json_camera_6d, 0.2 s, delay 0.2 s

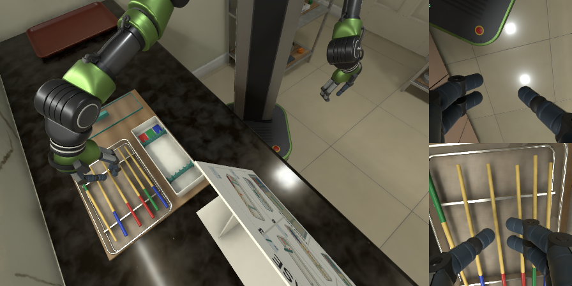R -286 80 554, 12 46 88, 77 -60 21, 13, tips 0 -15 145, 12 15 147, -12 14 147. L 480 -196 847, 7 50 86, 95 -30 10, 40, tips 0 29 146, 12 -28 147, -12 -28 147. Base. Camera 773, -6 -50 -86
{"right": {"position": [-0.286, 0.080, 0.554], "rotation": [-0.625, -0.654, 0.427, 0.772, -0.600, 0.210], "gripper": 0.013, "thumb": [0.000, -0.015, 0.145], "index": [0.012, 0.015, 0.147], "middle": [-0.012, 0.014, 0.147]}, "left": {"position": [0.480, -0.196, 0.847], "rotation": [-0.310, -0.811, 0.496, 0.948, -0.302, 0.099], "gripper": 0.040, "thumb": [0.000, 0.029, 0.146], "index": [0.012, -0.028, 0.147], "middle": [-0.012, -0.028, 0.147]}, "base": [0.000, 0.000, 0.000]}

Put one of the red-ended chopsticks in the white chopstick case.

{"right": {"position": [-0.287, 0.091, 0.572], "rotation": [-0.633, -0.648, 0.422, 0.765, -0.608, 0.213], "gripper": 0.013, "thumb": [0.000, -0.016, 0.146], "index": [0.012, 0.015, 0.147], "middle": [-0.012, 0.014, 0.147]}, "left": {"position": [0.480, -0.196, 0.847], "rotation": [-0.310, -0.811, 0.496, 0.948, -0.302, 0.100], "gripper": 0.040, "thumb": [0.000, 0.029, 0.145], "index": [0.012, -0.027, 0.147], "middle": [-0.012, -0.027, 0.147]}, "base": [0.000, 0.000, 0.000]}
